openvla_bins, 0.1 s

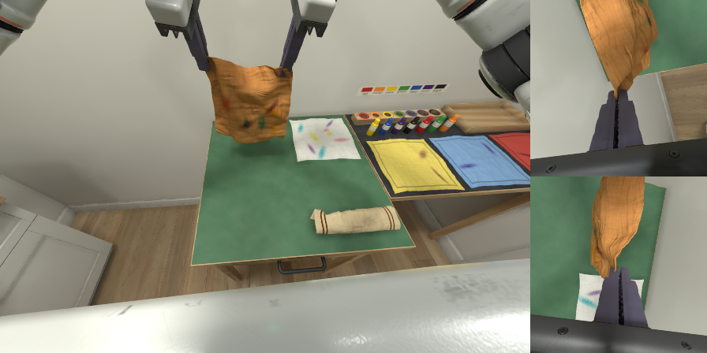R 48 -259 427, -19 32 93, -7 -95 32, 2. L -139 -260 403, -8 16 98, -12 98 -16, 2. Base. Head -6 54. Camera 1322, 0 -58 -81

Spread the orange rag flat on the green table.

128 126 128 132 137 126 9 127 128 132 122 128 118 8 128 128 128 128 128
